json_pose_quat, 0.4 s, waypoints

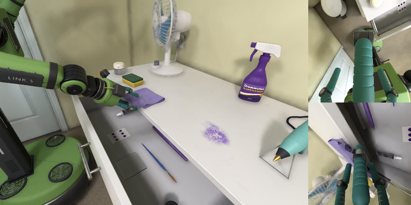R 452 -512 214, 78 13 -62, -61 -9 -79, 50. L 452 -30 561, 0 0 -100, 0 -100 0, 102. Camera 240 -963 515, 49 70 -52, 83 -56 3
{"right": {"position": [0.452, -0.512, 0.214], "rotation": [0.335, -0.683, 0.585, -0.283], "gripper": 0.050}, "left": {"position": [0.452, -0.030, 0.561], "rotation": [0.001, 1.000, 0.001, 0.001], "gripper": 0.102}}

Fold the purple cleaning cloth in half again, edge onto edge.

{"right": {"position": [0.445, -0.512, 0.200], "rotation": [0.335, -0.682, 0.584, -0.284]}}
